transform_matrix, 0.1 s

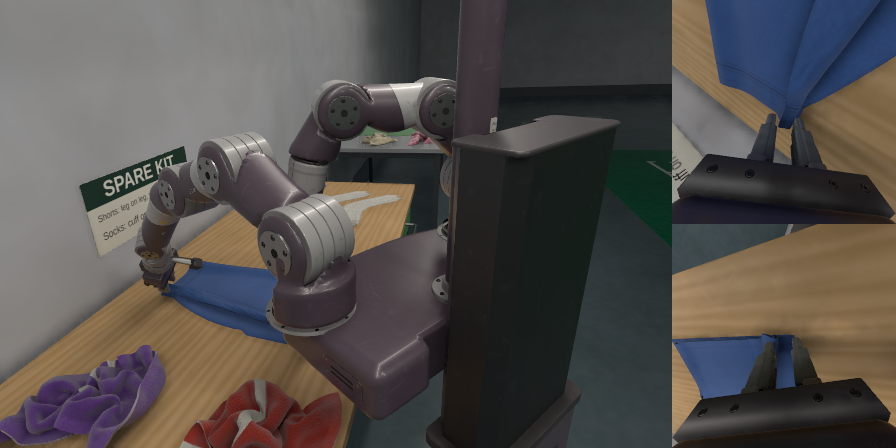R 269 67 839, 16 -20 -97, -59 76 -26, 25. L 693 236 847, 58 -18 -79, -52 67 -53, 24. Base. Camera -380 472 1401, 74 -56 -38, -62 -79 -5
right matrix: -0.791 -0.589 0.164 0.269 -0.612 0.765 -0.202 0.067 -0.006 -0.260 -0.966 0.839; gripper: 0.025
left matrix: -0.624 -0.519 0.584 0.693 -0.723 0.668 -0.177 0.236 -0.298 -0.533 -0.792 0.847; gripper: 0.024
base: 0.000 0.000 0.000

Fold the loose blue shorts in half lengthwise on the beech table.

right matrix: -0.791 -0.597 0.130 0.265 -0.611 0.776 -0.157 0.074 -0.007 -0.204 -0.979 0.844; gripper: 0.027
left matrix: -0.624 -0.520 0.583 0.680 -0.722 0.669 -0.176 0.249 -0.298 -0.531 -0.793 0.860; gripper: 0.026
